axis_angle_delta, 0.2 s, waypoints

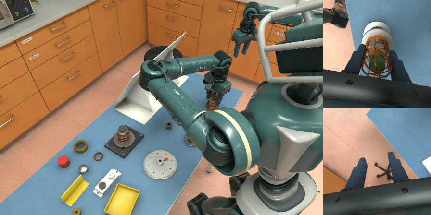R 500 -261 202, 1 0 -100, 0 100 0, 41. L 365 -19 114, 0 0 -100, 97 23 0, 44. Base. Camera -211 545 868, 61 -32 -72, -47 -88 0

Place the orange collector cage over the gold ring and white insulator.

right position: 0.0 0.0 0.0
left position: -0.1 0.0 -0.3; rotation: -0.46 -0.89 -0.03 0.5; gripper: 5.8
base: 0.0 0.0 0.0
